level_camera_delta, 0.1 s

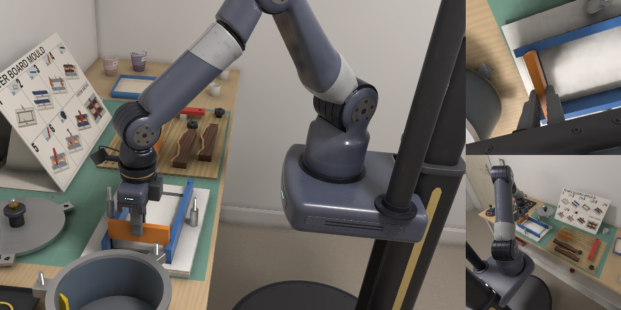R -140 616 755, -1 100 0, 10 0 100, 11. Base. Camera 1501, 4 50 86, 100 -8 0

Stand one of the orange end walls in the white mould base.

R500505500500500500489 B500500500
